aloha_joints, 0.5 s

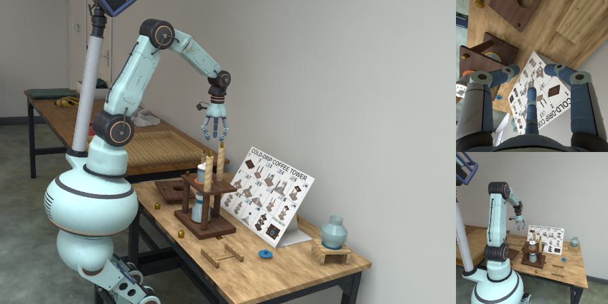R joints -7 10 106 -2 55 10, 431 49 313, 0 -1 -100, 100 -3 0, 46, tips 0 -31 147, 27 16 147, -27 15 147. Torso joints 248. Base. Camera -547 -1575 839, 52 80 -30, 85 -52 9
[-0.120, 0.180, 1.845, -0.037, 0.956, 0.168, 0.32, 0.000, -0.031, 0.147, 0.027, 0.016, 0.147, -0.027, 0.015, 0.147, 0.248, 0.000, 0.000, 0.000]

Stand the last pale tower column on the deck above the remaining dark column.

[-0.354, 0.446, 1.614, -0.075, 0.923, 0.059, 0.33, 0.000, -0.031, 0.147, 0.027, 0.016, 0.147, -0.027, 0.015, 0.147, 0.248, 0.000, 0.000, 0.000]
